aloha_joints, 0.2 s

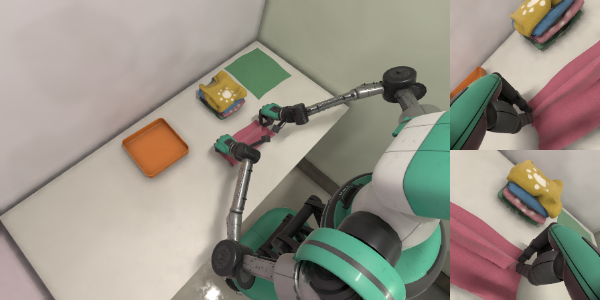R joints 73 61 -101 112 22 -54 84, 490 -218 41, 6 -1 -100, 100 -5 7, 0, tips 15 39 124, 17 53 126, 6 45 63, -10 43 56, -22 42 51. L joints 40 21 -61 96 9 -69 52, 507 -4 36, 6 -1 -100, -98 18 -6, 0, tips 13 -40 125, 17 -53 126, 6 -45 63, -10 -43 56, -22 -42 51. Torso joints 278. Base. Camera 231 420 992, 26 -39 -88, -71 -69 10
[0.691, 0.367, -1.059, 1.677, 0.158, -1.206, 0.910, 0.00, 0.013, -0.040, 0.125, 0.017, -0.053, 0.126, 0.006, -0.045, 0.063, -0.010, -0.043, 0.056, -0.022, -0.042, 0.051, 1.273, 1.057, -1.765, 1.956, 0.382, -0.939, 1.462, 0.00, 0.015, 0.039, 0.124, 0.017, 0.053, 0.126, 0.006, 0.045, 0.063, -0.010, 0.043, 0.056, -0.022, 0.042, 0.051, 0.278, 0.000, 0.000, 0.000]

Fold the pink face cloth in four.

[0.691, 0.365, -1.058, 1.675, 0.155, -1.208, 0.914, 0.00, 0.019, -0.074, 0.109, 0.023, -0.019, 0.108, 0.006, -0.045, 0.063, -0.011, -0.042, 0.056, -0.022, -0.042, 0.051, 1.273, 1.057, -1.765, 1.953, 0.381, -0.937, 1.462, 0.00, 0.019, 0.071, 0.109, 0.022, 0.022, 0.109, 0.006, 0.045, 0.063, -0.010, 0.043, 0.056, -0.021, 0.041, 0.051, 0.278, 0.000, 0.000, 0.000]
